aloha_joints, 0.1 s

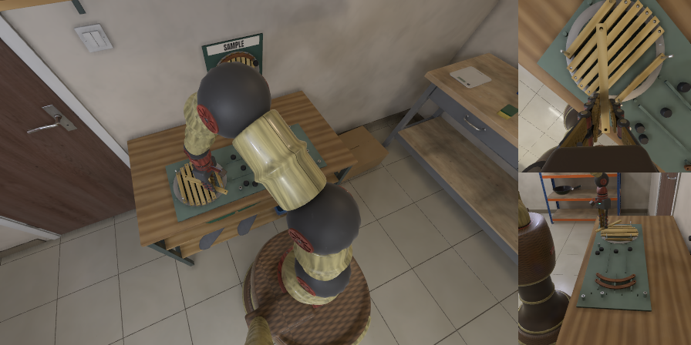R joints -20 17 33 100 0 29 -25, 514 177 101, 0 0 -100, 70 -72 0, 17. Torso joints 243. Camera 39 166 938, 46 -21 -86, -41 -91 0
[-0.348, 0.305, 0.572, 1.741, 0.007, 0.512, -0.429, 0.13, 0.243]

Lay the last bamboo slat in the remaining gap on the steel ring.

[-0.338, 0.322, 0.566, 1.718, -0.005, 0.523, -0.263, 0.07, 0.243]
